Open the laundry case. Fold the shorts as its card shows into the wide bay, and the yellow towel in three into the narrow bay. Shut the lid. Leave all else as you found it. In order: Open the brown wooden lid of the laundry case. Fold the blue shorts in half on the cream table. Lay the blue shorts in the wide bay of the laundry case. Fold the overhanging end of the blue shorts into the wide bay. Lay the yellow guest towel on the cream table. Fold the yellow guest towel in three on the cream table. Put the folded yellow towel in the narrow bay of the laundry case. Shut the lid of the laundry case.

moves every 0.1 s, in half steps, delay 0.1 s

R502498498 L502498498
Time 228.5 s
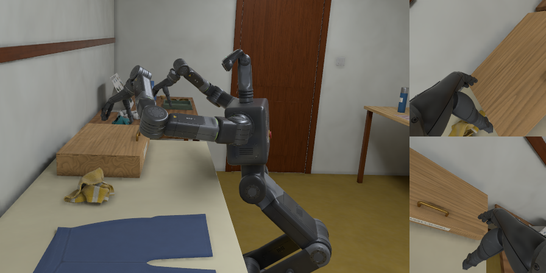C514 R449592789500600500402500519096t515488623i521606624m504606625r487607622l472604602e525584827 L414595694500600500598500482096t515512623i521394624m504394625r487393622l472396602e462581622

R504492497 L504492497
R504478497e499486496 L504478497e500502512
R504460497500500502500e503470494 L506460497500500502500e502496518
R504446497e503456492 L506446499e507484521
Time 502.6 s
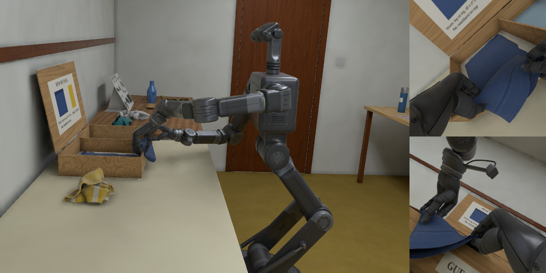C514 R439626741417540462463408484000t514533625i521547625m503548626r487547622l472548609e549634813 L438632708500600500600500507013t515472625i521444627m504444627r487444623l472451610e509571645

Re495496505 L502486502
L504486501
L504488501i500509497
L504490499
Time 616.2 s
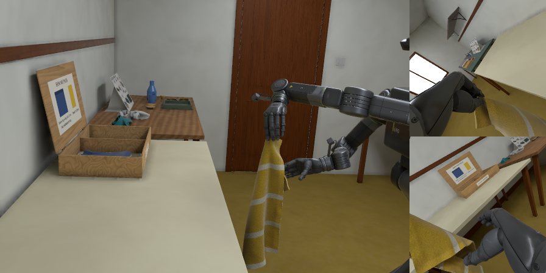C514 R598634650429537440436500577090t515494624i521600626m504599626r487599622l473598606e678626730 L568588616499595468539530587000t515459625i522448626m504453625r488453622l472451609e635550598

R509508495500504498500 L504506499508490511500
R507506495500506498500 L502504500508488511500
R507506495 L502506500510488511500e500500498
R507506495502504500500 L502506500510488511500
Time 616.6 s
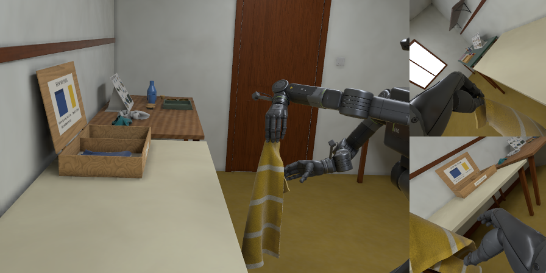C514 R600636649427538443439501579090t515494624i521600626m504599626r487599622l473598606e679628728 L568590616494596473529528591000t515459625i522448626m504453625r488453622l472451609e635551597

R507508495502504500500 L502504500508488513500
R507506495502504500500 L504506501510488513500
R509508495502504498500 L504506499510490511500
R509506495500504498500 L504504499510490511500
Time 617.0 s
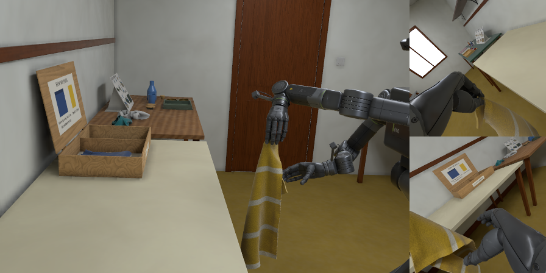C514 R601638649426539445441500581090t515494624i521600626m504599626r487599622l473598606e680629726 L568592617487597478519524595000t515459625i522448626m504453625r488453622l472451609e635551595

R507506495500506500500 L504506501508488511500
R508506497502506500500 L502506502508488513500
R507508495 L502506502510488513500
R509508495502504498500 L502506500510488511500e501500492
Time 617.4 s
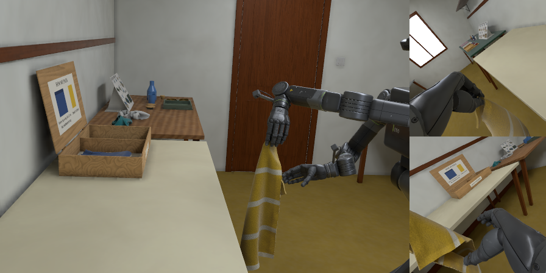C514 R602640648424540448444500583090t515494624i521600626m504599626r487599622l473598606e681631723 L568594618481597483510519598000t515459625i522448626m504453625r488453622l472451609e634553594

R509508495 L504506499510488511500
R507506495500504500500 L504504499508488513500
R507506495500504500500 L504506501510488513500
R507506495502506498500 L502506502510488511500
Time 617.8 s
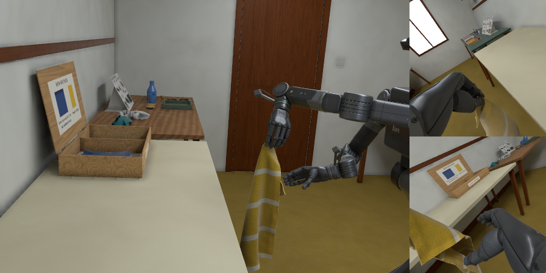C514 R603642648423540450446500584090t515494624i521600626m504599626r487599622l473598606e683632721 L568595618474596487500514599000t515459625i522448626m504453625r488453622l472451609e634553593

R508506497e497504490 L502506502510488511500
R507506495502504500500e497504492 L502506500510488511500
R507506495500504500500 L504506499508490513500
R509506495500504500500 L504506499508490513500
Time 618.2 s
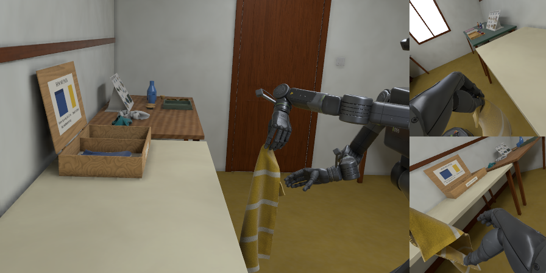C514 R604644647422542453449500586090t515494624i521600626m504599626r487599622l473598606e683633719 L567597619467594491491507599000t515459625i522448626m504453625r488453622l472451609e633555591

R509506495502504498500 L504506501510488511500
R507506495502504498500 L502506502510488511500
R506504497
hold
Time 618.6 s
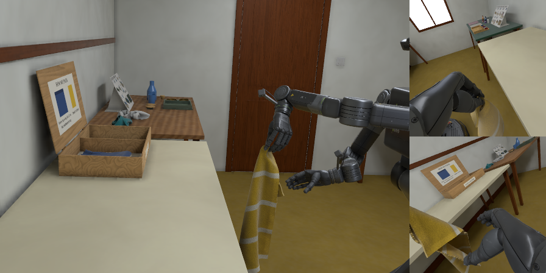C514 R606645647421543456451500587090t515494624i521600626m504599626r487599622l473598606e683634717 L567599620460592493483500599000t515459625i522448626m504453625r488453622l472451609e633557590

hold
hold
hold
hold
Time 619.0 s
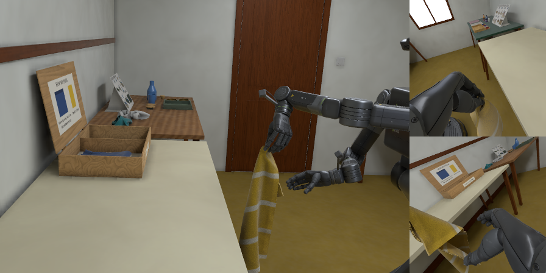C514 R606646647421543456451500587090t515494624i521600626m504599626r487599622l473598606e684634717 L567599620460592493483500599000t515459625i522448626m504453625r488453622l472451609e633557590

hold
hold
hold
hold
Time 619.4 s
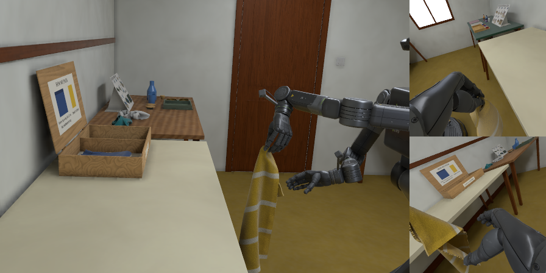C514 R606646647421543456451500587090t515494624i521600626m504599626r487599622l473598606e684634717 L567599620460592493483500599000t515459625i522448626m504453625r488453622l472451609e633557590

hold
hold
R502498498
hold
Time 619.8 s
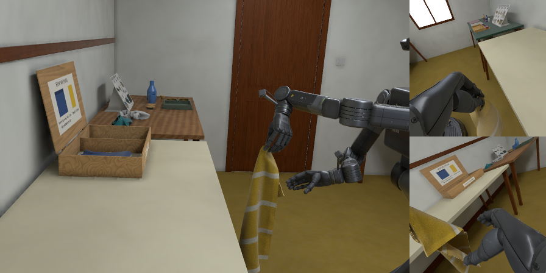C514 R606646647421543456451500587090t515494624i521600626m504599626r487599622l473598606e683634717 L567599620460592493483500599000t515459625i522448626m504453625r488453622l472451609e633557590

hold
hold
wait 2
R489482512501488504500t500502500i500499500m500498500r500499500l500497501
R479466525501476506500t500508500i500493500m500493500r500493500l500493503
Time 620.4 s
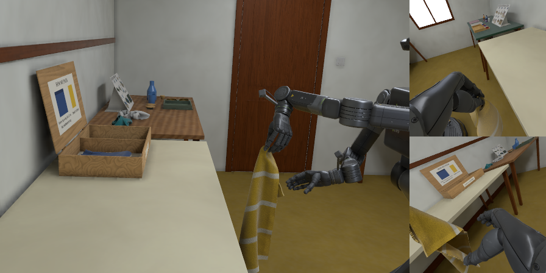C514 R605645647422542454449500586090t515494624i521599626m504599626r487599622l473597606e683633719 L567599620460592493483500599000t515459625i522448626m504453625r488453622l472451609e633557590

R472456534503468506500t500512500i500489500m500489500r500489500l500488503
R472456534503468506500t500511500i500490500m500489500r500489500l500487501e479438586
R472456532501468508500t500511500i500490500m500488500r500489500l500488500e481432583
R474456530501468508500t500511500i500490500m500488500r500489500l500491500
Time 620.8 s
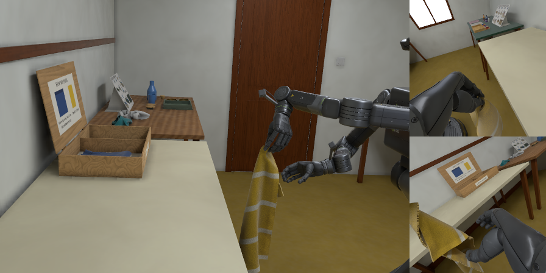C514 R599636654432539438431496572063t515508625i521587626m504586626r487586622l473580609e679621736 L567599620460592493483500599000t515459625i522448626m504453625r488453622l472451609e633557590

R476456530503468506500t500510500i500490500m500488500r500488500
R474456530503468506500t500510500i500489500m500495500r500495500
R474456530501468508500t500503500i500495500m500495500r500494500
R473456522501468506500t500503500i500496500
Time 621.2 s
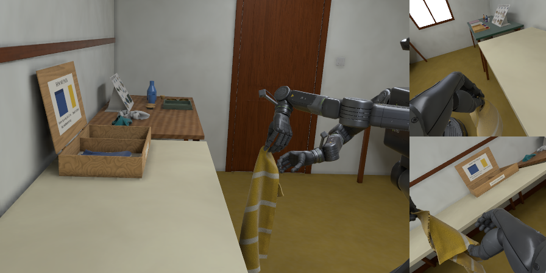C514 R594627660447537424417492554041t515519625i521574626m504575626r487576622l473575609e678607750 L567599620460592493483500599000t515459625i522448626m504453625r488453622l472451609e633557590

R469454498501470506500t500502499i500497499
R464454471501470506500t501511498i500492499m500497499
R462454455501468506500t500502500i500498500m500499500
R461454453501468506500i500502501
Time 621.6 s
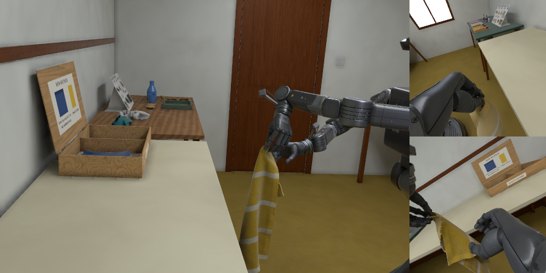C514 R587618656464536414407488534030t516525624i521569625m504572625r487573622l473575609e671599752 L567599620460592493483500599000t515459625i522448626m504453625r488453622l472451609e633557590

R464454454501468506500i500504500e442460488
R464452454499468506500t500498500i500502500e440454486
R462452455499468506500
R461454453501470506500
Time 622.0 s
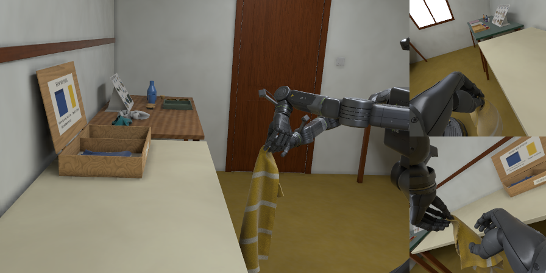C514 R579609646483534408402484512035t515522624i521572625m504572626r487573622l473575609e659591748 L567599620460592493483500599000t515459625i522448626m504453625r488453622l472451609e633557590

R461452453501470506500
R466454456501470506500
R480470472501482504500
hold
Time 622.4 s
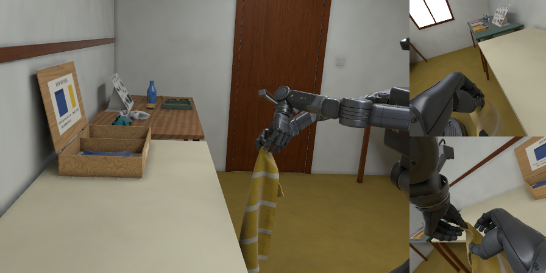C514 R573601638500534406402480493036t515522624i521572626m504572626r487573622l473575609e647580742 L567599620460592493483500599000t515459625i522448626m504453625r488453622l472451609e633557590

R504498499500500500500
hold
hold
hold
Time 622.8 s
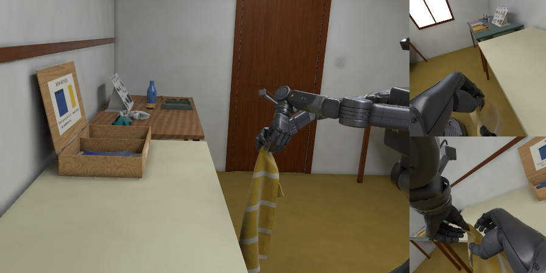C514 R573601638500534406402480493036t515522624i521572626m504572626r487573622l473575609e648580743 L567599620460592493483500599000t515459625i522448626m504453625r488453622l472451609e633557590

hold
R502498498
hold
hold
hold
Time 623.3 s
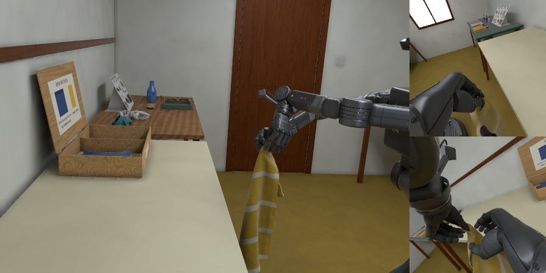C514 R573601638500534406402480493036t515522624i521572626m504572626r487573622l473575609e647580742 L567599620460592493483500599000t515459625i522448626m504453625r488453622l472451609e633557590

hold
hold
hold
hold
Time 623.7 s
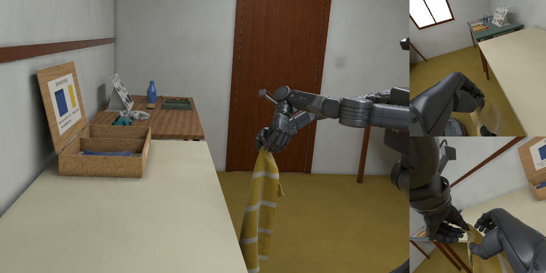C514 R573601638500534406402480493036t515522624i521572626m504572626r487573622l473575609e647580742 L567599620460592493483500599000t515459625i522448626m504453625r488453622l472451609e633557590

hold
hold
hold
hold
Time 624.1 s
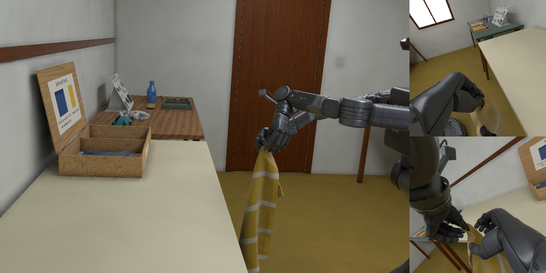C514 R573601638500534406402480493036t515522624i521572626m504572626r487573622l473575609e647580742 L567599620460592493483500599000t515459625i522448626m504453625r488453622l472451609e633557590

hold
hold
hold
hold
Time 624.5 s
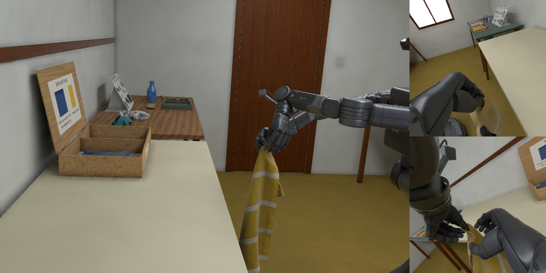C514 R573601638500534406402480493036t515522624i521572626m504572626r487573622l473575609e647580742 L567599620460592493483500599000t515459625i522448626m504453625r488453622l472451609e633557590

hold
hold
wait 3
R500502488t500502500i500497500m500497500r500497500l500499500
R501504478t500504500m500498500r500496500l500496500
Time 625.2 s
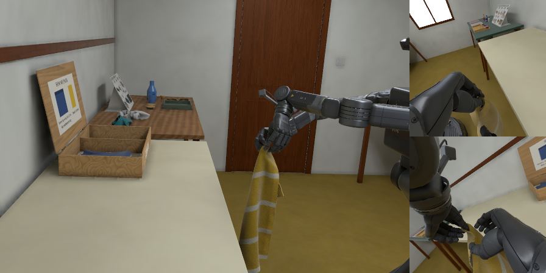C514 R573601638500534406402480493036t515522624i521572626m504572626r487573622l473575609e647580742 L567599620460592493483500599000t515459625i522448626m504453625r488453622l472451609e633557590

R500508472t501516496i500491498m500495498
R500508472t500501500i500499500m500499500
R500508472t501510498i500494499m500496499
R500506474t499494502i500502501m500500501
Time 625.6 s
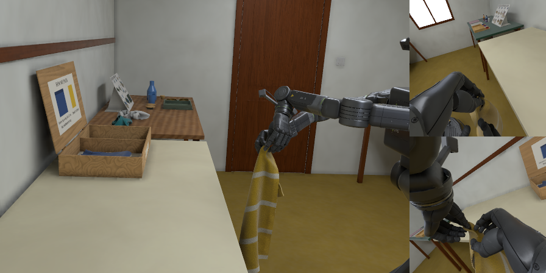C514 R572603632500534406402480493023t515530623i521567625m504568625r487569622l473571610e645583738 L567599620460592493483500599000t515459625i522448626m504453625r488453622l472451609e633557590

R500506474
R500506474500498500500
R502504484m500501500
Rt500499500
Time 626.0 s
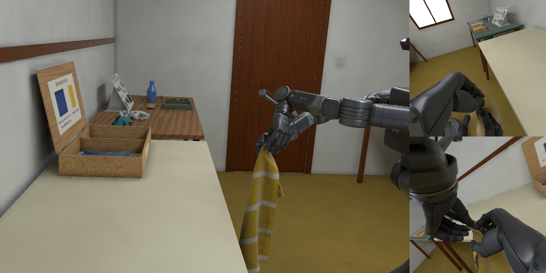C514 R572605627501534406402480492027t515526624i521568625m504568625r487569622l473571610e643585735 L567599620460592493483500599000t515459625i522448626m504453625r488453622l472451609e633557590

hold
hold
hold
hold
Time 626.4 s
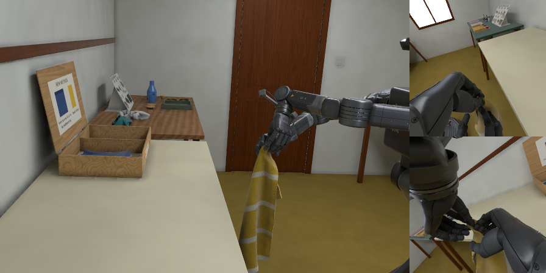C514 R572605627501534406402480492028t515525624i521568625m504568625r487569622l473571610e643585735 L567599620460592493483500599000t515459625i522448626m504453625r488453622l472451609e633557590

hold
R499496496t500505500i500495500m500495500r500494500l500496500
hold
R500498498502500500500i500494500m500495500r500494500l500495500
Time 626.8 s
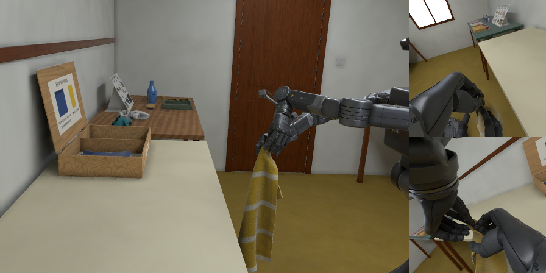C514 R572605627501534406402480492023t515528624i521566626m504566625r487566622l473569610e643584735 L567599620460592493483500599000t515459625i522448626m504453625r488453622l472451609e633557590

R502498498t500504500i500494500m500495500r500494500l500495500
Rt500504500i500493500m500495500r500494500l500495500
R501498496t500504500i500493499m500495500r500494499l500494500
Rt500504500i500493499m500495500r500494499l500494500
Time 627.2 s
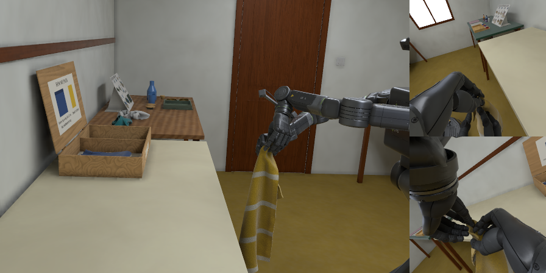C514 R572605627501535406402481492012t515533624i521559626m504560625r487558622l473563610e642584735 L567599620460592493483500599000t515459625i522448626m504453625r488453622l472451609e633557590

Rt500504500i500494500m500495500r500494500l500494500
Rt500504500i500495500m500495500l500494500
Rt500505500i500494500m500494500r500495500l500494500
Rt500505500i500493498m500494500r500495500l500494500
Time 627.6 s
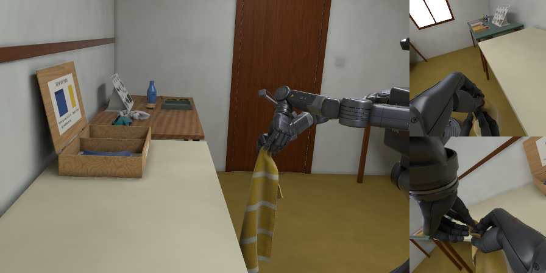C514 R571605627501535406402481492002t515536625i521553626m504554626r487552622l472556610e642584735 L567599620460592493483500599000t515459625i522448626m504453625r488453622l472451609e633557590

Rt500506499m500494499l500494499
Rt500506499i500497499m500497499
Rt502520493i498489496m501494497
Rt504535483i497480491m501490494
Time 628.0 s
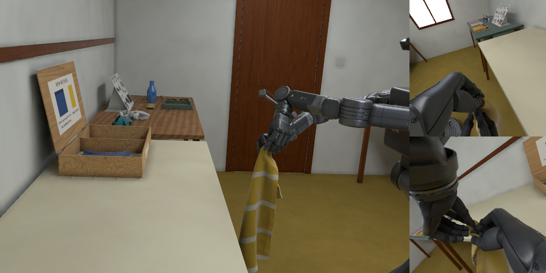C514 R571605627501535406402481492000t515537625i522553626m503550626r487547622l472549609e642584735 L567599620460592493483500599000t515459625i522448626m504453625r488453622l472451609e633557590

Rt506545474i497473487m502487492
Rt506543474
hold
Rt506541475i496472486m503488494
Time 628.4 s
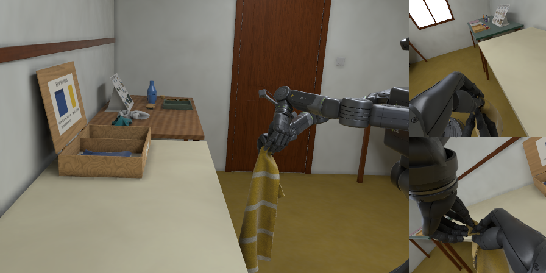C514 R571605627501535406402481492000t516541624i522553627m502548625r487547622l472549609e642584735 L567599620460592493483500599000t515459625i522448626m504453625r488452622l472451609e633557590

R502498498
hold
hold
Rm500487493
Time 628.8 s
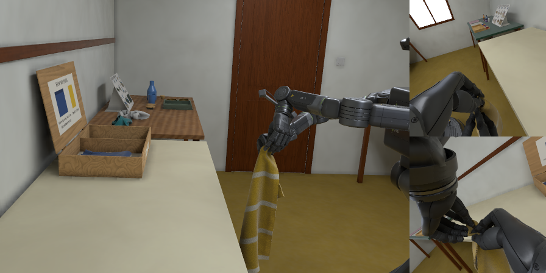C514 R571605627501535406402481492000t516542624i523553626m505549626r487547622l472549609e642584735 L567599620460592493483500599000t515459625i522448626m504453625r488452622l472451609e633557590

hold
hold
hold
hold
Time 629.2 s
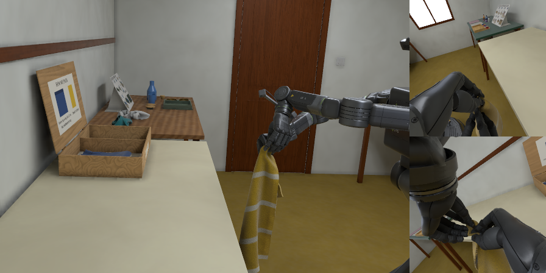C514 R571605627501535406402481492000t516541624i523553626m505548626r487547622l472549609e642584735 L567599620460592493483500599000t515459625i522448626m504453625r488452622l472451609e633557590

hold
hold
hold
hold
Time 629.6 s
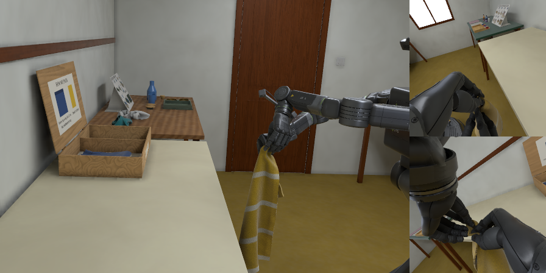C514 R571605627501535406402481492000t516541624i523553626m505548626r487547622l472549609e642584735 L567599620460592493483500599000t515459625i522448626m504453625r488452622l472451609e633557590

hold
hold
hold
hold
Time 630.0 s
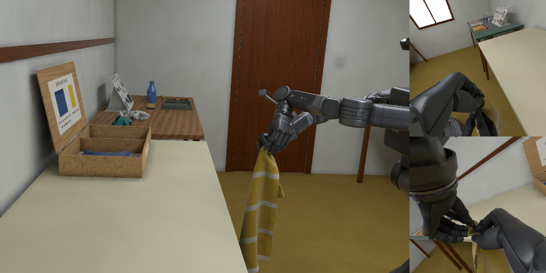C514 R571605627501535406402481492000t516541624i523553626m505548626r487547622l472549609e642584735 L567599620460592493483500599000t515459625i522448626m504453625r488452622l472451609e633557590

hold
hold
hold
hold
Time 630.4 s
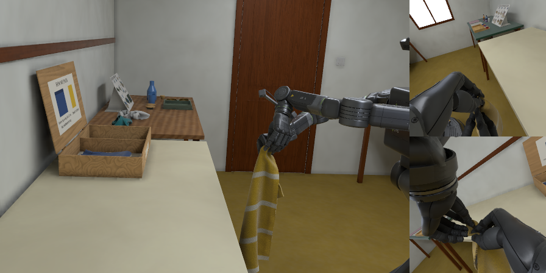C514 R571605627501535406402481492000t516541624i523553626m505548626r487547622l472549609e642584735 L567599620460592493483500599000t515459625i522448626m504453625r488452622l472451609e633557590

hold
hold
hold
hold
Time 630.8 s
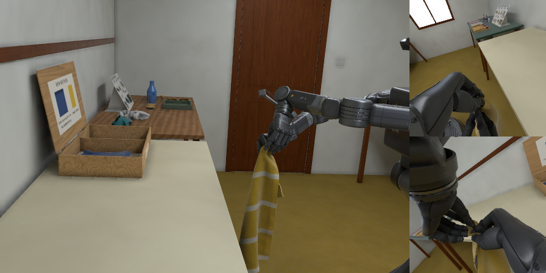C514 R571605627501535406402481492000t516541624i523553626m505548626r487547622l472549609e642584735 L567599620460592493483500599000t515459625i522448626m504453625r488452622l472451609e633557590

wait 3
Lt506461478i496523489m502510494r500499500l500499500
Lt503480490i498507496m501499497r499493500l498493501
Lt501503498i499493499m501488500r499483502l499484501
Lt500512500i499488500m501484501r500488500l501484500
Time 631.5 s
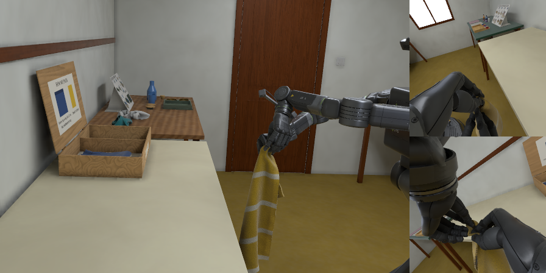C514 R571605627501535406402481492000t516542624i523553626m505548626r487547622l472549609e642584735 L567599620460592493483500599000t515457624i522446626m503451625r487448622l471447610e633557590

Lt500517501i498489499m501484501r501492499l503493499
Lt500516501i498492498m501487500r501496498l501496499
Lt500507500m502490500
Lt500500501m502493501
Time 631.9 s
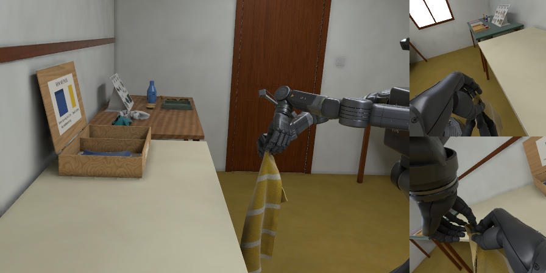C514 R571605627501535406402481492000t517542624i523553627m505548626r487547622l472549609e642584734 L567599620460592493483500599024t515473624i521432625m504436624r488436622l473435609e633557590

L501496496t500497500m501494502
Lt500497500i499503500m501495503
L501494496i499504500
Li499505500m501496503
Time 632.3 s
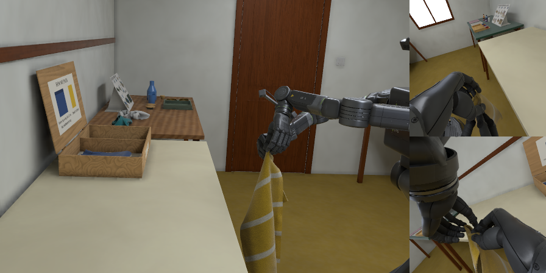C514 R571605627501535406402481492000t517542624i523553627m505548626r487547622l472549609e642584734 L567599620461592493483500599024t515471624i521431625m504434624r488435621l472433609e633557590

Li499506500m501496503
Li499507499
Li499507499
Li499507498
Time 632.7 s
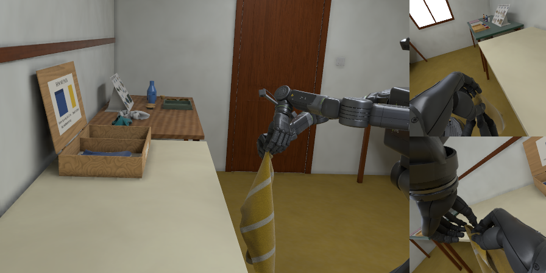C514 R571605627501535406402481492000t517542624i523553627m505548626r487547622l472549609e642584734 L567599620461592493483500599022t515471624i521433626m504436625r488435621l472433609e633557590

Li499507498
Li499507498
Li499507498m500493503
L503480490500502502500i499508498
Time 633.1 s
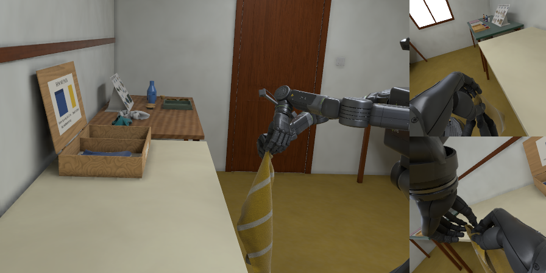C514 R571605627501535406402481492000t517542624i523553627m505548626r487547622l472549609e642584734 L567599620460592493483500599021t515471624i521434626m504437625r488435621l472433609e633557590

L504450481500506502500e500466472
L504432469498512502500e500452456
L505440465499518504500i500498501m500501499e501454445
L509462460499524504500i501495501m500505498e503462429
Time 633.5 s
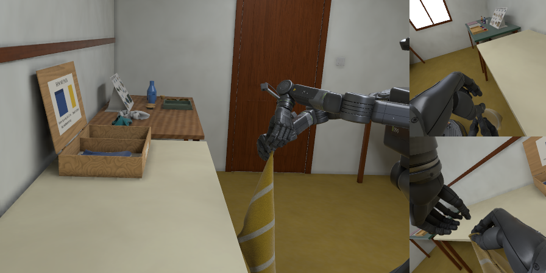C514 R571605627501535406402481492000t517542624i523553626m505548626r487547622l472549609e642584735 L568589617459591495489500599020t515471624i520441624m504430628r488435621l472433609e633549581

L510484458497528504500i501495501e504472425
L510494454497530504500e507482418
L510498454497530506500e509490420
L510498454497530506500e514492421
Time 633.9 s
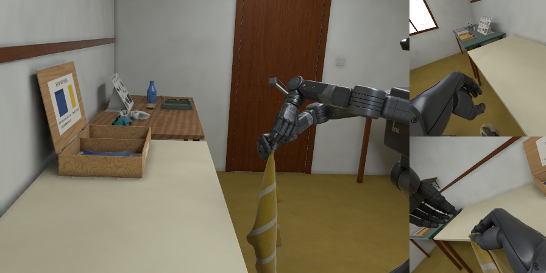C514 R571605627501535406402481492000t517542624i523553626m505548626r487547622l472549609e642584735 L569586608455589502509502600020t515471624i521436625m504435626r488435621l472433609e634544565

L512500454497530506500e518496421
L512498454499530504500e522494422
L510498454499530504500
L510496452497530506500
